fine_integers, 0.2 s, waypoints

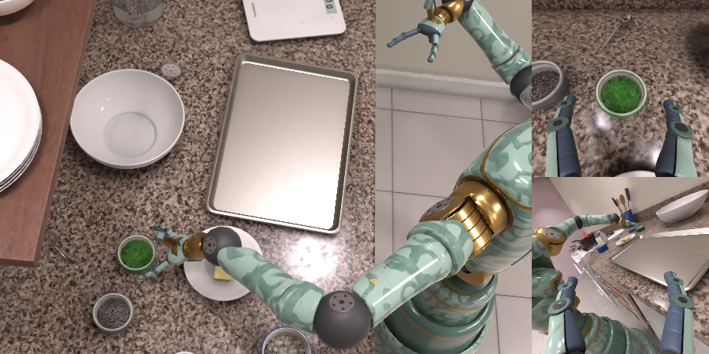R 382 -101 129, -18 98 -10, 91 13 -39, 83, tips 0 -50 96, 0 49 97. L 381 558 53, 61 46 -65, 60 -80 0, 83, tips 0 50 96, 0 -49 97. Camera -59 804 1337, 30 -35 -89, -64 -76 9
38229,-10067,12863,-13408,-10782,-7390,8320,0,-4950,9645,0,4898,9687,38117,55786,5260,-24965,-8369,-11577,8320,0,4965,9637,0,-4935,9670

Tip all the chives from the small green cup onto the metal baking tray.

38204,-10078,12847,-13397,-10786,-7397,8320,0,-4950,9645,0,4898,9687,39440,56792,3234,-24871,-8316,-11671,8320,0,4564,9637,0,-4535,9670
